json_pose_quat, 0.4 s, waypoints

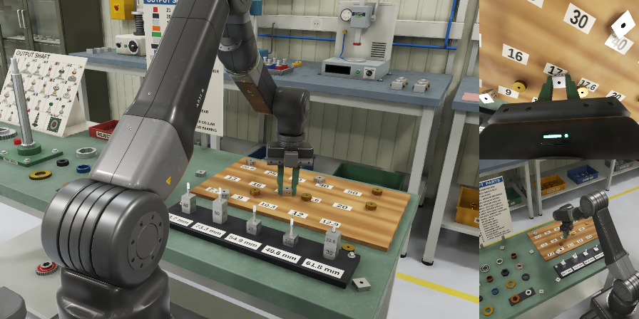R 637 -8 16, 0 0 -100, 49 -87 0, 23. Base. Camera -254 -365 468, 81 45 -37, 50 -87 2
{"arm": {"position": [0.637, -0.008, 0.016], "rotation": [0.001, 0.968, 0.252, -0.001], "gripper": 0.023}, "base": [0.000, 0.000, 0.000]}

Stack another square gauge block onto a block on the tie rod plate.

{"arm": {"position": [0.516, -0.066, 0.074], "rotation": [0.001, 0.994, 0.107, 0.000], "gripper": 0.000}}
